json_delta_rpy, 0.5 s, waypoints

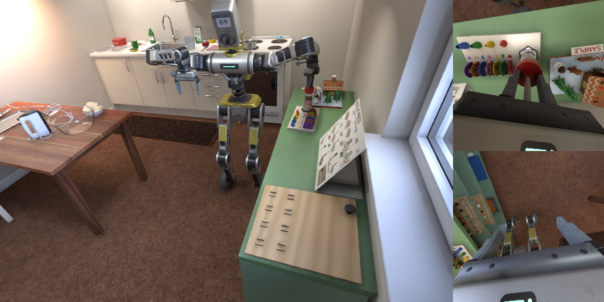R 373 -155 306, 0 0 -100, 0 -100 0, 110. L -57 468 195, 0 0 -100, -94 35 0, 36. Base. Camera 1522 512 831, -74 -32 -59, -32 94 -10

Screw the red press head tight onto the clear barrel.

{"right": {"position": {"x": 0.1, "y": 0.2, "z": 0.0}}, "left": {"position": {"x": 0.1, "y": 0.4, "z": -2.2}, "rotation": {"roll": 0.1, "pitch": 0.0, "yaw": 13.1}}}
